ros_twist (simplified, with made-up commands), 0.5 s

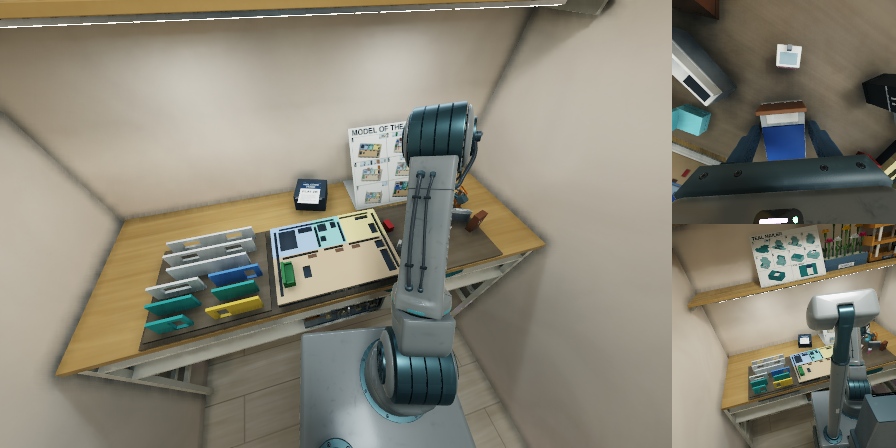R 535 -231 30, 0 0 -100, -70 71 0, 68. Base. Camera 1 143 645, 65 -6 -76, -9 -100 0

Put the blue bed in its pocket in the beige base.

twist: {linear: {x: -0.005, y: 0.039, z: 0.051}, angular: {x: 0.00, y: 0.00, z: 0.07}}
gripper: {position: 0.047}
cmd_vel: {linear: {x: 0.000, y: 0.000}, angular: {z: 0.000}}
